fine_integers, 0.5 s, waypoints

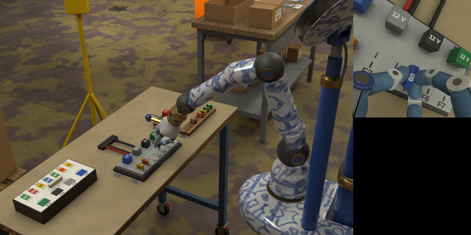R 562 106 75, 55 -2 -84, 0 -100 2, 3, tips 0 -11 145, 5 7 142, -5 7 143. Base. Camera -268 1288 1023, 46 -73 -50, -86 -51 -3
56165,10615,7450,29929,95,8911,283,0,-1147,14451,460,707,14232,-466,693,14298,0,0,0

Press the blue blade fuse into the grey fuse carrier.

56196,12070,6344,29963,87,8928,4809,0,2534,11317,-3061,-1760,9821,3155,-1803,9563,0,1,0
